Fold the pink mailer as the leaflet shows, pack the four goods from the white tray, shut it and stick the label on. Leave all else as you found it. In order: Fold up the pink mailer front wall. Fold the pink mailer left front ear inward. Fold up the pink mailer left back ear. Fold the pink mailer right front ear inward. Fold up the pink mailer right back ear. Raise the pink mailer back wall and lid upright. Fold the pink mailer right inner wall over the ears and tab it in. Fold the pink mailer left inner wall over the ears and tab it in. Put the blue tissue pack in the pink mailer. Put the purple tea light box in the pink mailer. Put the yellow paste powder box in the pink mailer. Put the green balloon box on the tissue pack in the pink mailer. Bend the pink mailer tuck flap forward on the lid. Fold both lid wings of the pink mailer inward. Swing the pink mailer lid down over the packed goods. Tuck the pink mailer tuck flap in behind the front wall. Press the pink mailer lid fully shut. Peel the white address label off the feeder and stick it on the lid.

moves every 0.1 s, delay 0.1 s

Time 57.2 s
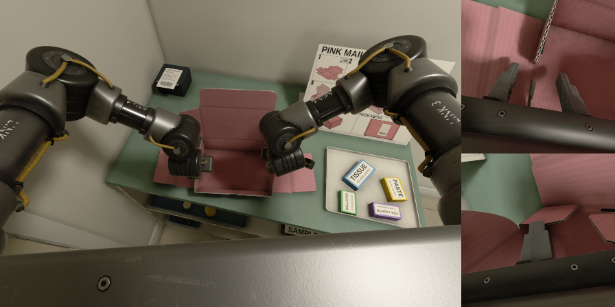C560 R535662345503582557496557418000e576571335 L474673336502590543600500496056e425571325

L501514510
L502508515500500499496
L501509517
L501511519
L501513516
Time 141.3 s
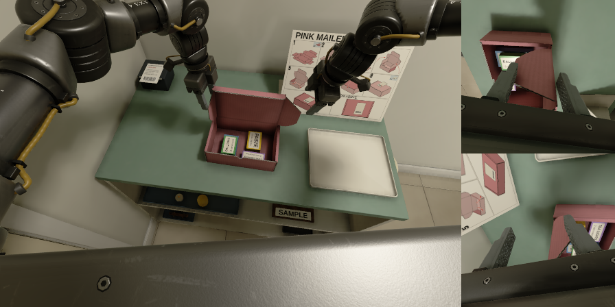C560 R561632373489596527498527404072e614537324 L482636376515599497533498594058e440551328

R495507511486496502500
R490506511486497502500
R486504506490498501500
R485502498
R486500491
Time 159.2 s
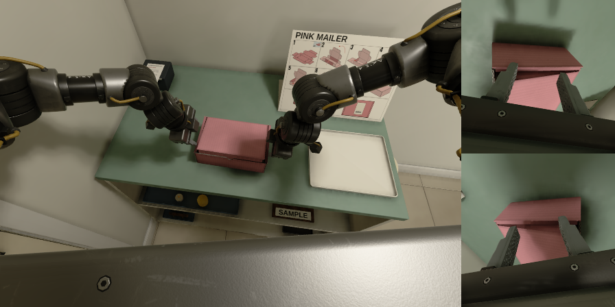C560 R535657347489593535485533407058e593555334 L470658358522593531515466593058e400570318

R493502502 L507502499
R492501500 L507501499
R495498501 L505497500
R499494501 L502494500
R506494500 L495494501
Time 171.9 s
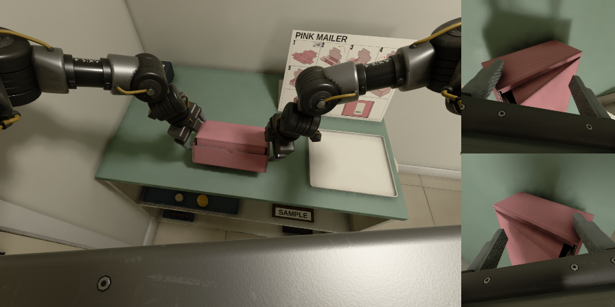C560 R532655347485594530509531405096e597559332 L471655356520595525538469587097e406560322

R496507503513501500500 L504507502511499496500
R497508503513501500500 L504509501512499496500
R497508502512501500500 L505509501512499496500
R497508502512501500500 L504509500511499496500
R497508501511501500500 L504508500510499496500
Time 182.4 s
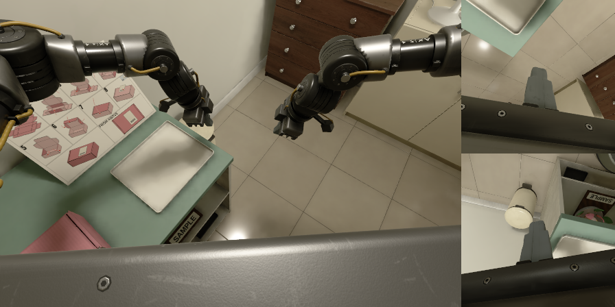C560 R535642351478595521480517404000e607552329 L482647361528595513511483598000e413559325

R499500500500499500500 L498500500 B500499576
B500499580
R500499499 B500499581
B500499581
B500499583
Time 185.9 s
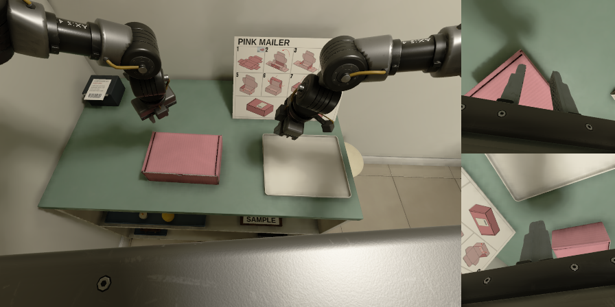C560 R536642351478595521480517403000e607553328 L439642364479593529583502556036e410540324

L447494504506527522500e469506490
L447494504506527523500e465509487
L447494504506527523500e457515483
L449497505507527522500e447521475
L452500509507527521500e441523467
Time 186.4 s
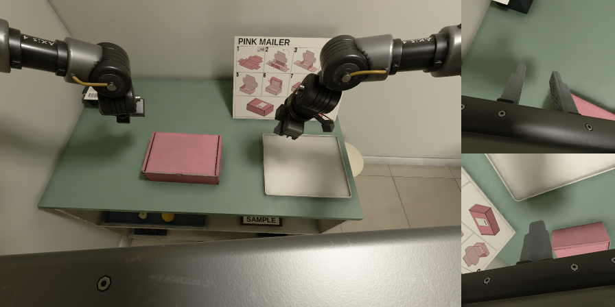C560 R536642351478595521480517403000e608552328 L413639366464578551593533516036e395543318

L457506512505526520500e448516466
L462510515503525519500e462503472
L467512518502525518500e471499477
L470515521502526518500e479502483
Re501500500 L469517523501527518500e482514483
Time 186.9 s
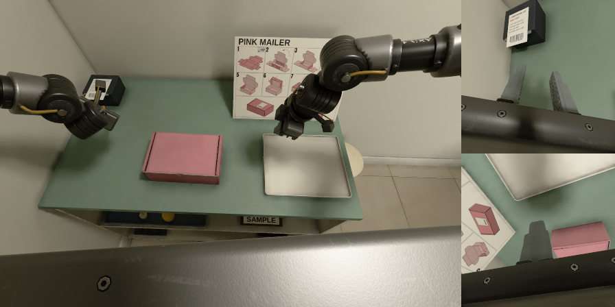C560 R536642351478595521480517403000e608552329 L392642372467562571576562481036e374549304

L467519526502529519500e484525483
L465521527502530519500e486532483
L465520528502531520500e492532486
L465521528502532521500e498537490
L466520528502532521500e504541493
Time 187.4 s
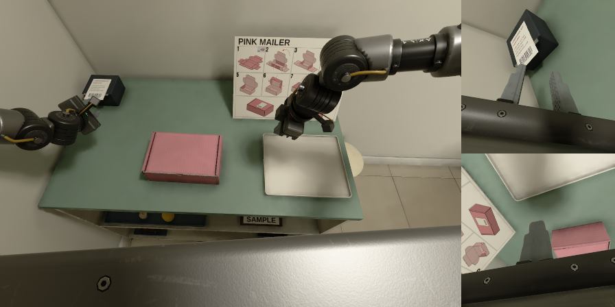C560 R536642351478595521480517403000e608552328 L375652384485553583536582454036e367560296

L472518522502527517500e508541495
L484511513501516510500e506527496
Le503511499
hold
L503498500
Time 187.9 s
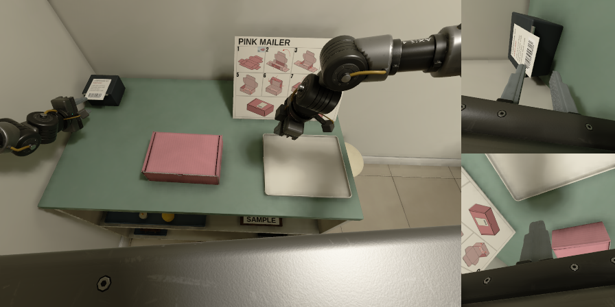C561 R536642351478595521480517403000e608552328 L363659392502550586498586450036e369574294

hold
L501500501
L501503510
L503506521e516520507
L504507525e520525509
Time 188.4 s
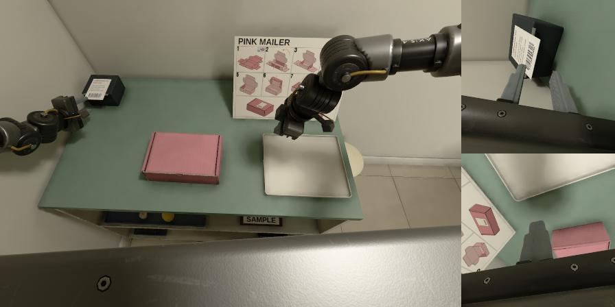C560 R536642351478595521480517403000e608552329 L364659393502550586499586450036e369575295

L503507523e522523510
L502504520e522519511
L501502518501499500500e523519510
L500501512
hold
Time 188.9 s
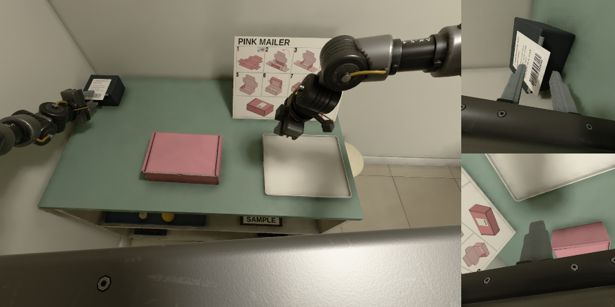C561 R536642351478595521480517403000e608552328 L365662404503550587499587450036e380586299

L500499501500500500500
L500499500500500500496
hold
hold
L500500500500500500496
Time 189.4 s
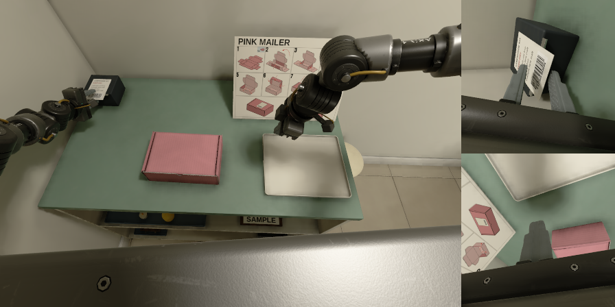C560 R536642351478595521480517403000e608552328 L365662406502550587499587450032e382588300

hold
L500500500500500500496
hold
L500500500500500500496
hold
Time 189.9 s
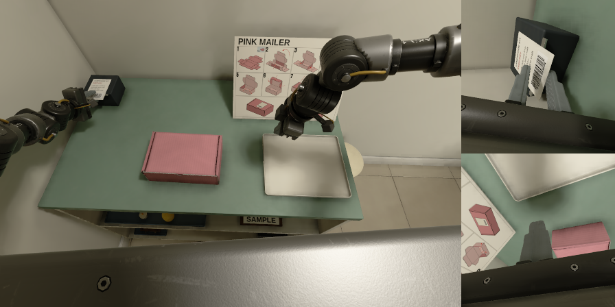C560 R536642351478595521480517403000e608552328 L365662406502550587499587450024e382588300

L501500500500500500496
hold
L501499500500500500496
hold
L500500500500500500497
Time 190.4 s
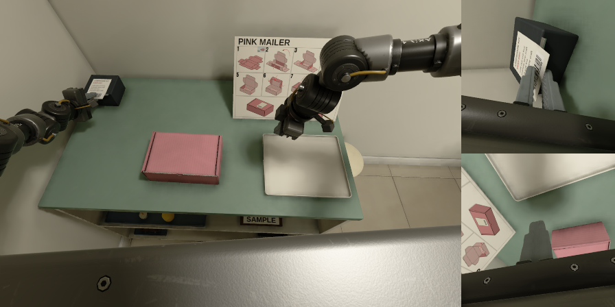C560 R536642351478595521480517403000e608552329 L365662406502550587499587450012e382588300

hold
L500500499500500500497
hold
L499503499499500500497
hold
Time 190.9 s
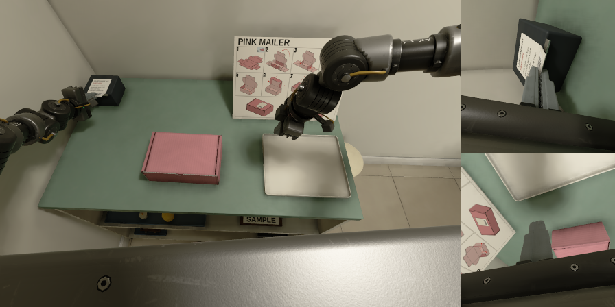C560 R536642351478595521480517403000e607552329 L365661406502549587499587451002e382587301

hold
L500507497
L499504494
L499500489
L499495483
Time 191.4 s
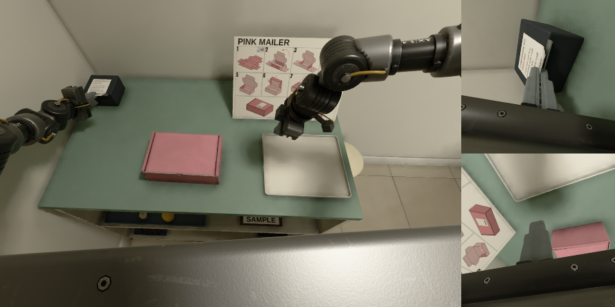C560 R536642351478595521480517403000e607552328 L365660406502548588499588452000e381587300

L499488477
L498481477
L499479478e470471482
L500477478
L500474476
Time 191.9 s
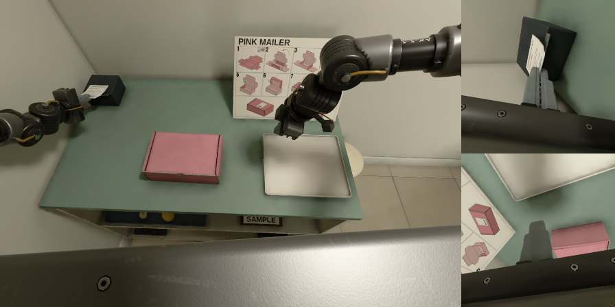C560 R536642351478595521480517403000e608552329 L364655397502550587499587450000e369573295

L499470473
L499469471
L499477479e480483475
Le491493487
hold
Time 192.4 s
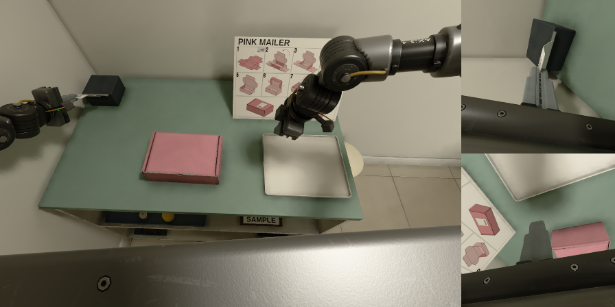C560 R536642351478595521480517403000e608553329 L364641385502550587499587450000e356560282

hold
hold
hold
R482499507499498501500 L519498494499500500500
R464499515498497501500 L538498489498501500500
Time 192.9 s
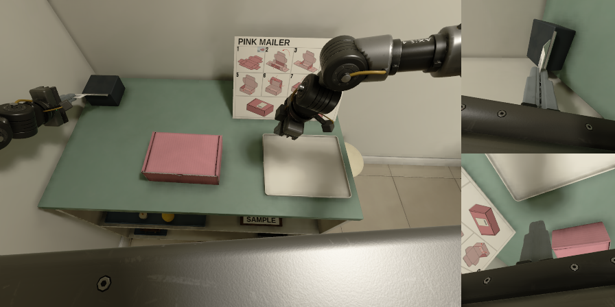C561 R536642351478595521480517403000e608552328 L364641384502550587499587450000e356560281

R453499520497496502500 L550499487497501500500
R453499521497496502500 L550500487496501500500
R453498520498496502500 L550499487497500500500
R453498519498496502500e456499511 L551498486497500501500
R453498519498496502500e455498509 L551498485497500501500
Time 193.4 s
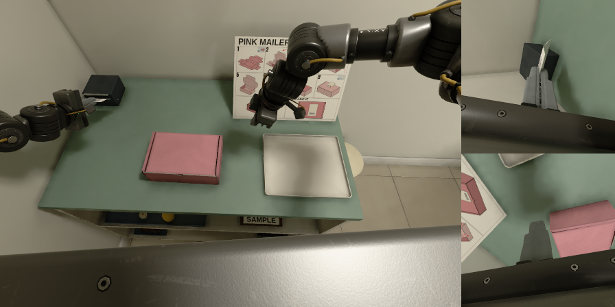C561 R516642359474595515486512402000e590554335 L386640379503554584499584446000e357558283

R454498520498496502500e453499507 L550498487496501500500e512496518
R453499521498496502500 L549499487496501500500e515497521
R456498520498496502500 L549498488497501500500
R472499512 L551500485497500500500
R489498505 L550498486497500500500
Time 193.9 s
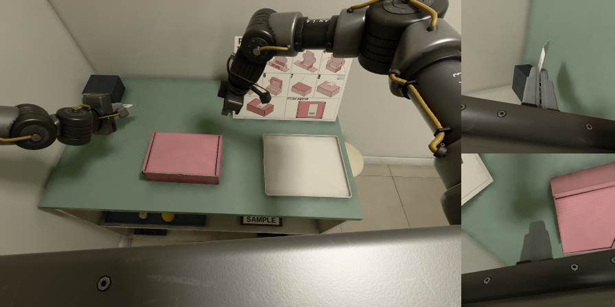C561 R492641369470595509492507401000e565554338 L411639372503559581498581441000e362556292

L551498486496500500500
L551498486496501501500
L551499486496501501500
L550499486497500500500
L549499487497500500500
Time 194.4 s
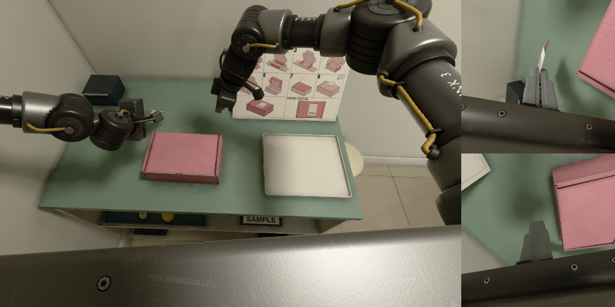C560 R489640370470595509493507400000e562554338 L436639366503563577497577437000e375558305

R500500499 L549499486497500500500e552508532
L549498486496500501500
L547498487496500501500
L531499493
hold
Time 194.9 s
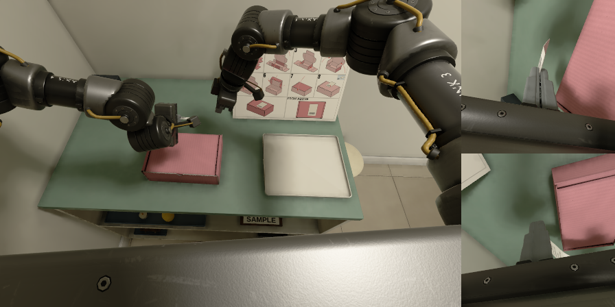C560 R489641370470595509493507401000e562554338 L460638359504567574496574433000e400562320

hold
L497500499
hold
hold
hold
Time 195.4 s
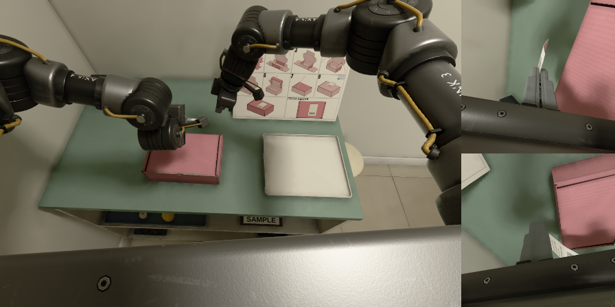C560 R490641370470595509493507401000e563554338 L464638359504568573496573432000e406562322

hold
hold
L500501500
hold
hold
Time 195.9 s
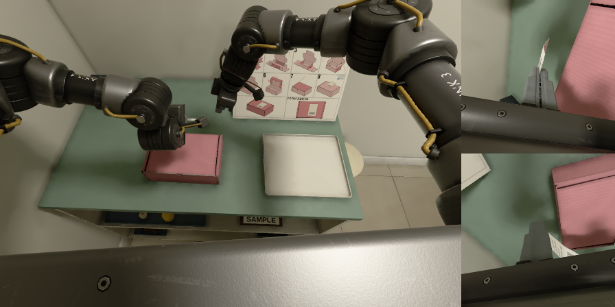C560 R490641370470595509493507401000e562554338 L464638359503568573496573432000e406562322

hold
hold
hold
B495500500
B483500500
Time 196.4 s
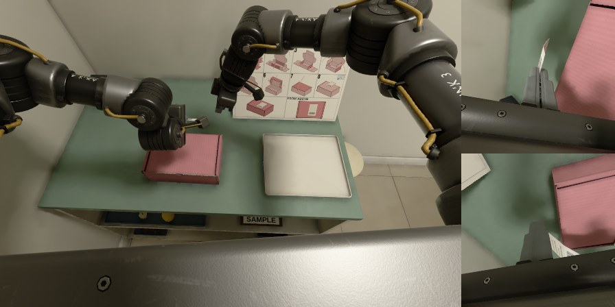C560 R489641370470595509493507401000e562554338 L464638359503568573496573432000e406563322

B468500500
B459500499
B461500499
B471500499
hold
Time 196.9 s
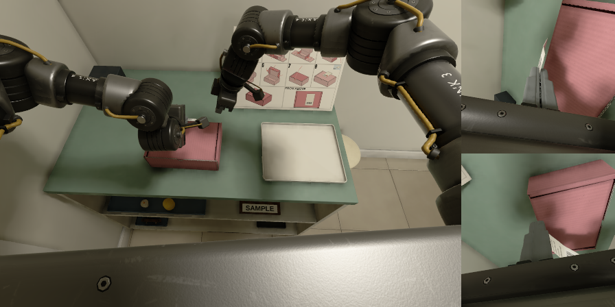C560 R489640370470595509493507401000e562554339 L464638359503568573496573432000e406563322

hold
R500506509498500500500
hold
hold
hold
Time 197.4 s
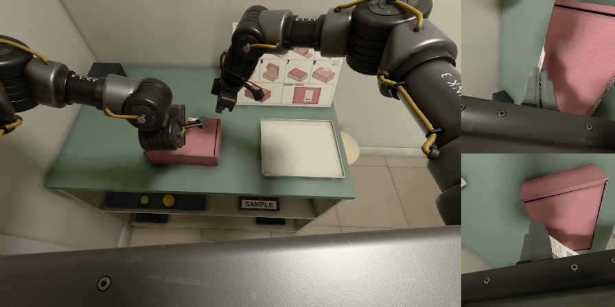C561 R490641369470595508493506400000e563554335 L464639358503569573496573431000e406562319

hold
hold
hold
hold
hold
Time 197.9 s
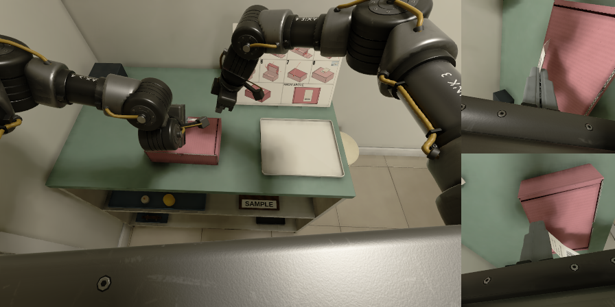C561 R490641370470595508493506400000e562554337 L464638358503568573496573432000e406562321

R488502499 L500507501
R475507502 L499517506
R467510504 L497523503
R466510504 L497522494
R467509502 L498520486
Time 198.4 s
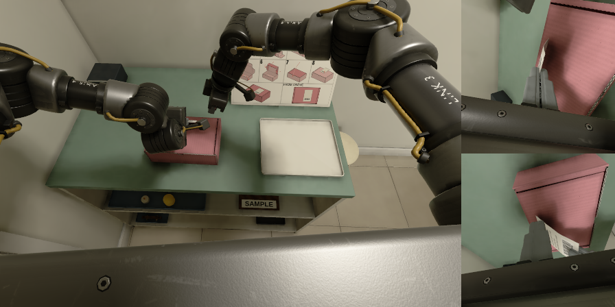C561 R482643371470595508493506400000e554556337 L463643360503568573496573432000e403566320

R468508501 L500520484
R469508502 L500520487
R470508503 L499520491
R479505503 L499519495
R491505501 L500516497
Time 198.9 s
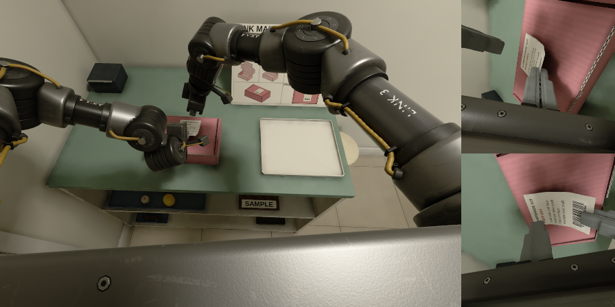C560 R466647372470595508493506400000e534561332 L463654354503568573496573432000e403572319

R500515500 L501509499
R502527499
R501531500
R500527500
R499520500
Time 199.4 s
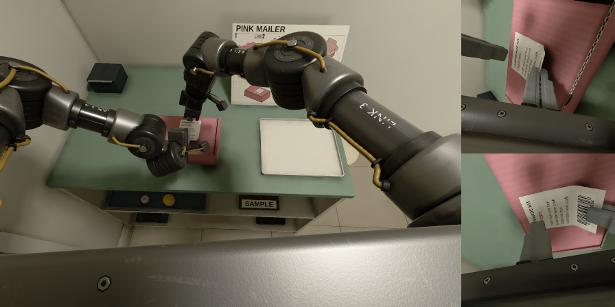C560 R464656372470595508493506400000e528567328 L463658354503568573496573432000e404572319

R500515500 L500500499500500500512
R501508500
L501499499
hold
L500499498
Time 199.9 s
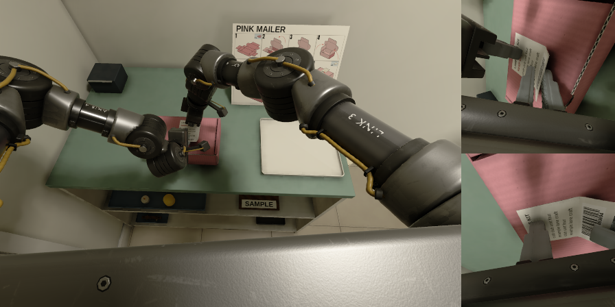C560 R464662372470595508493506400000e525571326 L463658354503568573496573432012e405572320

L499500492
L498499485
L494498482e488510494
L489497483499500500540e484506493
L480495487496500500540e474500490
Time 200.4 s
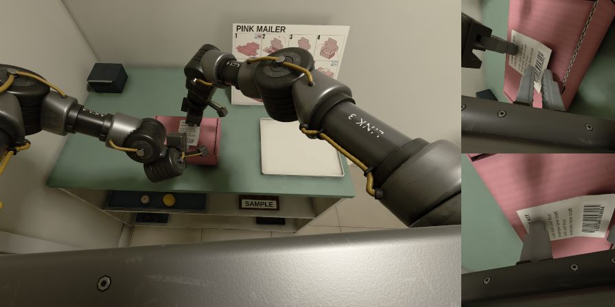C560 R464662372470595508493506400000e525571326 L462657349504568573496573432012e402575318

L471493491491500500540
L461490495488500501540
L455489498487500501532
L452489499487500501500
R500502500 L455489500487500501500
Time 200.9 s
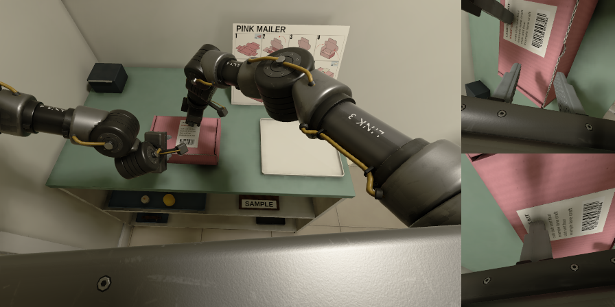C560 R464662372470595508493506400000e526571326 L447653344503578563496563422056e386569311

R500495494 L471493500
R499488487 L488497500496500500500
R499489481e522489511
R500498478e517495507
R500509482
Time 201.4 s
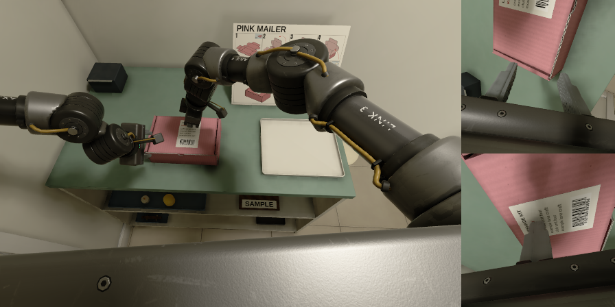C561 R464659367470595509493507400000e532569329 L435650343503585553495553415060e375561304

R499512489
R499502489500500500500
R499490485
R499489480
R499498477
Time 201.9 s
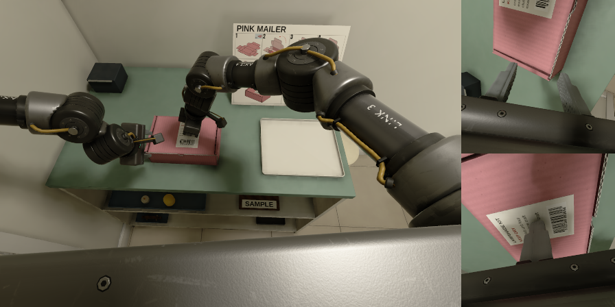C561 R463660360470595509493507401000e536569330 L435650343503585553495553415060e376561304

R499509482
R499512490
R501498496
R504478497500500500540 L500500501
R515467496500500500540
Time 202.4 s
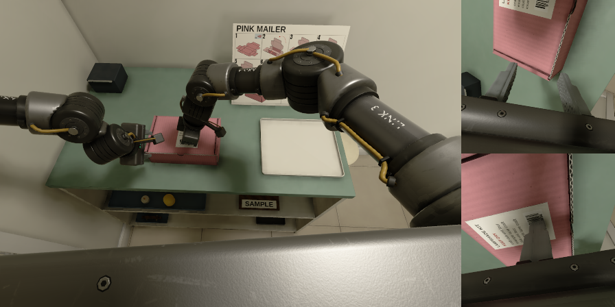C561 R463661353470595509493507400000e538571331 L435650343503585553495553415060e375561304

R528468492500500500540e533475513
R538470489500500500540e545478512
R542472487500500500540e546479510
R544473487499500500529
R542475487499500500500
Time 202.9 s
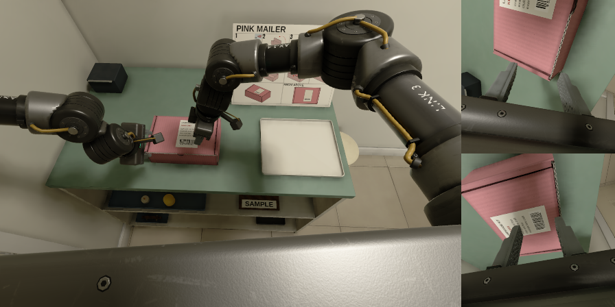C560 R476646349469595510493508401055e555560337 L435650343503585553495553415060e375561304

R527482492
R512493496
hold
hold
hold
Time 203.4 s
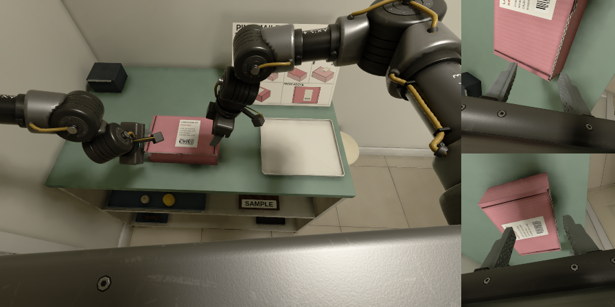C560 R488638346469595509492507401069e567555338 L435649343503585553495553415060e375560305

hold
hold
R501500499 L501499500
L501500500
hold
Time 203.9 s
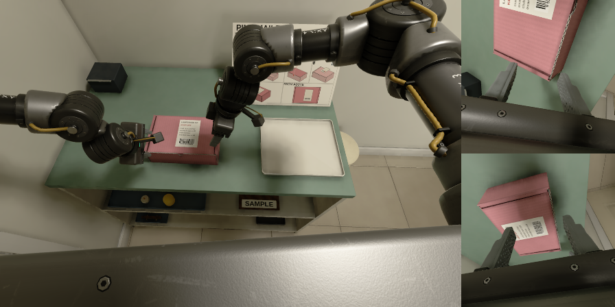C560 R488638346469595509493507401069e567555338 L435649343503585553495553415060e375560305

hold
hold
hold
hold
hold
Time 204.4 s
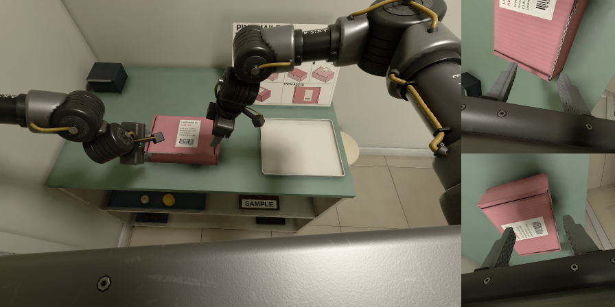C560 R488638346469595509493507401069e567555338 L435649343503585553495553415060e375560305

hold
hold
hold
hold
hold
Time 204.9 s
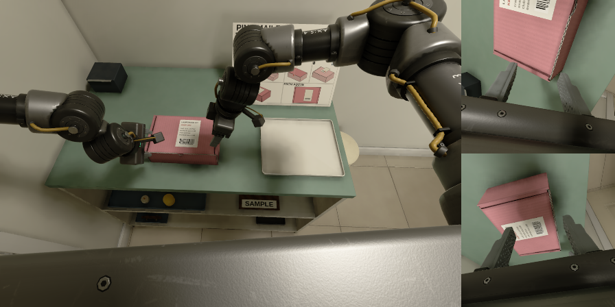C560 R488638346469595509493507401069e568555338 L435649343503585553495553415060e376560305

done
